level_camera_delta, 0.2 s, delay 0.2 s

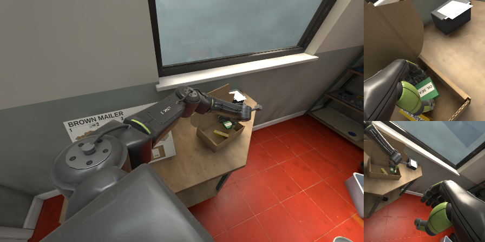R 435 216 64, 1 99 17, 8 -17 98, 37, tips 15 21 124, 21 73 125, 4 73 125, -12 74 122, -28 76 109. L 287 582 538, 17 99 4, 30 -1 -95, 44, tips 15 -17 124, 21 -77 126, 4 -76 125, -13 -75 121, -27 -73 109. Base. Head 46 46. Camera 641, 0 72 70, 100 0 0

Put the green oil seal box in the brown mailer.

R500500499500500500501t500500500i500500500m500500500l500500500 L499538500500500500485t501482497i500509499m500505499r500504500l500500500 B500500500
